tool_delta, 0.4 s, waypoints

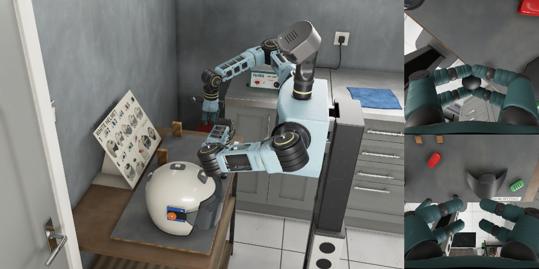R 45 962 1664, 0 100 0, 22 0 98, 21, tips 19 -19 109, 19 18 109, -19 19 109, -19 -19 109. L 93 1093 1500, 0 100 1, -53 -1 85, 0, tips 19 6 108, 19 -7 108, -19 -7 108, -19 6 108. Base. Camera 1189, 0 52 85, 100 -1 0

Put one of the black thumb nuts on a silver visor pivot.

R500500500500500500499t500500500i500500499m500500500r500499500 L500500458501500500500t500497498i500505496m500505496r500495496 B500500500
